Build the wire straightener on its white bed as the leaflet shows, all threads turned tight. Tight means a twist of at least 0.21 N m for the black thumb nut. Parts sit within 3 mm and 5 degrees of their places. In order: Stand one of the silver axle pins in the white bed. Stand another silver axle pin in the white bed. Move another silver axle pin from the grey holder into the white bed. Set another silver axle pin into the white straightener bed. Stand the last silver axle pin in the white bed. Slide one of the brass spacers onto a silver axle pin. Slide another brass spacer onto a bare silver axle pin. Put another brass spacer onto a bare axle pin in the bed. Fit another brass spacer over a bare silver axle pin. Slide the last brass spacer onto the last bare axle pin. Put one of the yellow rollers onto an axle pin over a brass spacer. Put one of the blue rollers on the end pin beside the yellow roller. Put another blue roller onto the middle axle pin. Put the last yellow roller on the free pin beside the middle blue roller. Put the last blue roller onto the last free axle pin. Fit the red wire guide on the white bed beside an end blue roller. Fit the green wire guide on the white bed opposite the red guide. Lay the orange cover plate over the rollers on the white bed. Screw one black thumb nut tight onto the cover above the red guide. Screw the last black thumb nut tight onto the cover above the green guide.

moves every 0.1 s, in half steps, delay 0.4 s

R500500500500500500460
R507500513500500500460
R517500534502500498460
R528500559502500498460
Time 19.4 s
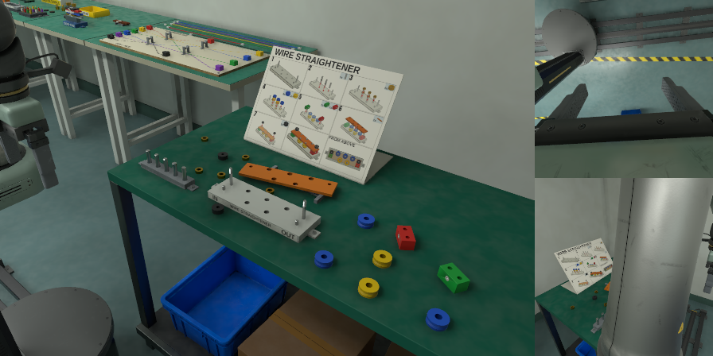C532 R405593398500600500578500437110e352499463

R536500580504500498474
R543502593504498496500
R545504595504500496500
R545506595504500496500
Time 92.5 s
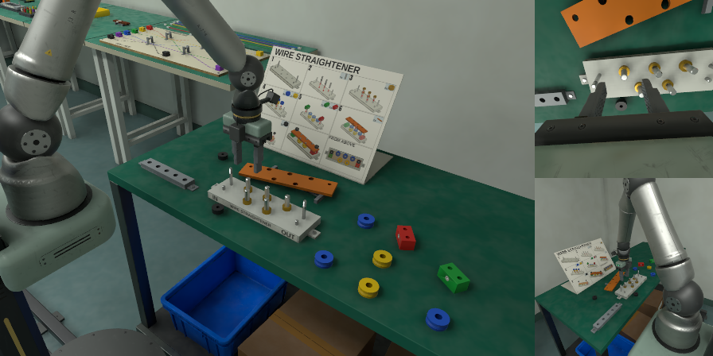C532 R489634472500600500578500438052e429510460

B500495500
B500485500
B500474500
B501464500
B501455499
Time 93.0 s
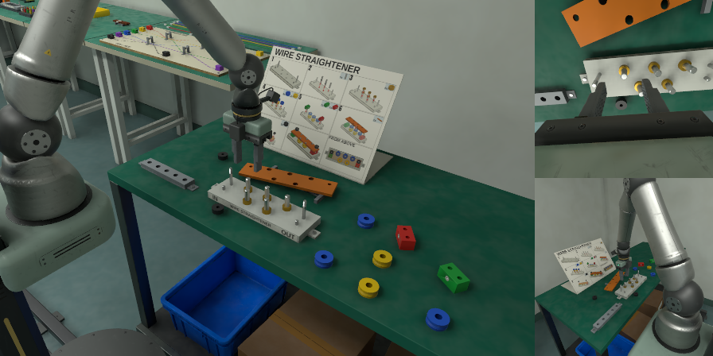C532 R489634472500600500578500438052e428510460

B500448499
B501442500
B502438500
B501436500
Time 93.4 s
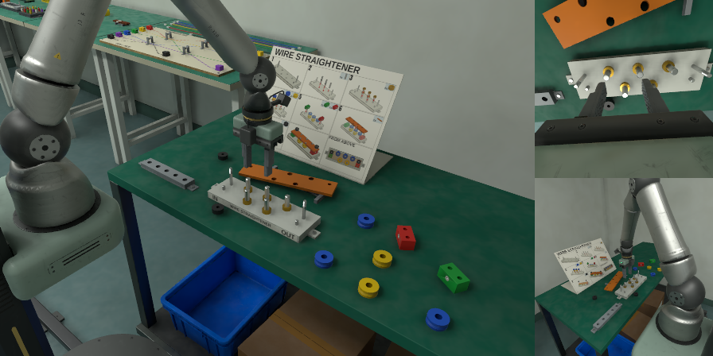C532 R497634466500600500578500438052e436510453

B501435499
B501436499
B501439500
B501443500
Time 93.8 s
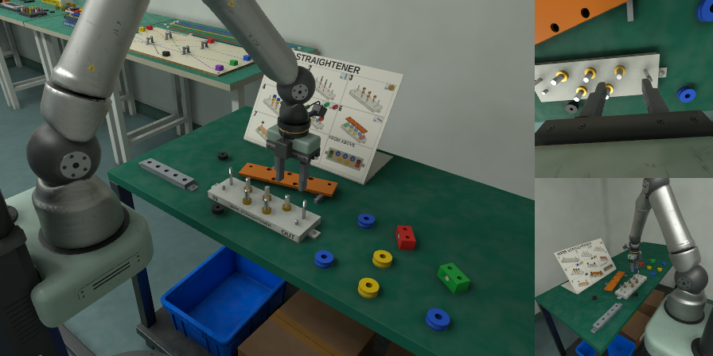C532 R518634450500600500578500438052e456510438

B501449499
B501457499
B501466500
B501475500
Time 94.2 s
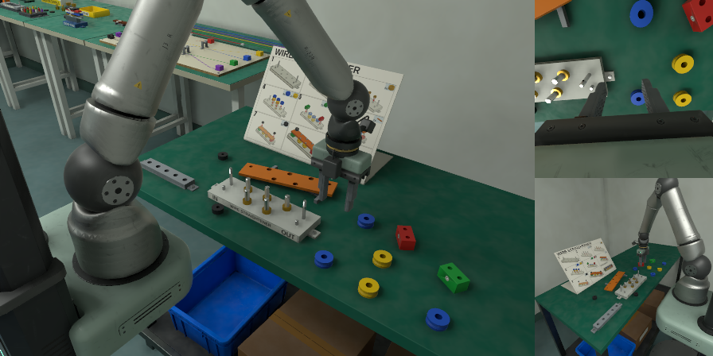C532 R543634430500600500578500438052e484510416

B500485500
hold
hold
hold
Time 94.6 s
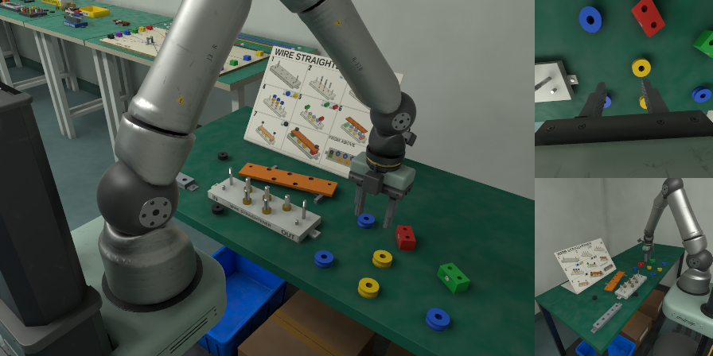C532 R556634419500600500578500438052e495510407

hold
hold
R509508493
R515522485
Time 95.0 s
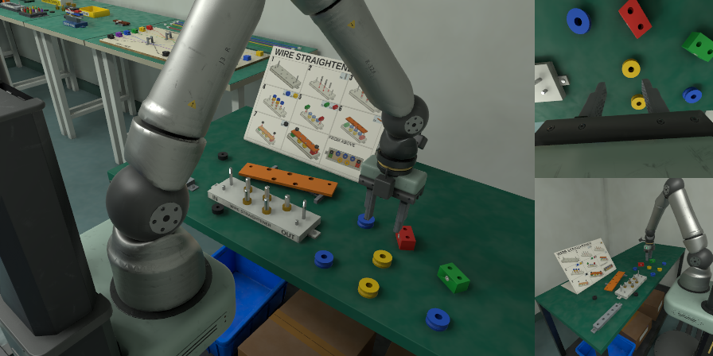C532 R559634417500600500578500438052e497510405

R513540487
R509552493
R504548496
R502534498
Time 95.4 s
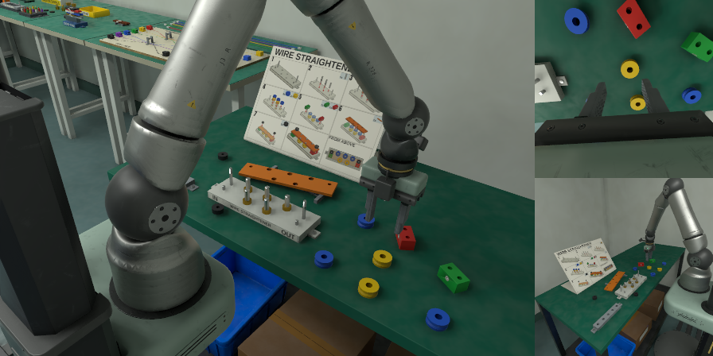C532 R560636415500600500578500438052e500511405

R500516498
R500504500
hold
hold
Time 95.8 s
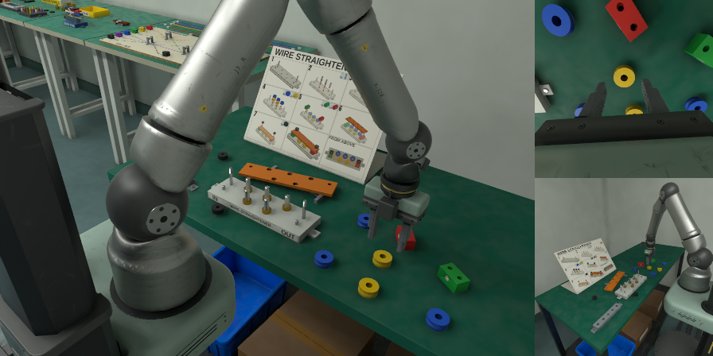C532 R562645414500600500578500438052e506515407

R500522500
R498544500
R498546500
R500534498
R500520498
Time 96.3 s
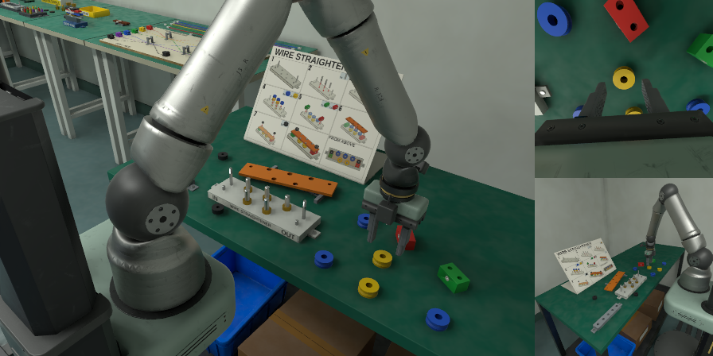C532 R562646414500600500578500438052e507516407

hold
hold
hold
R500500500500500500460
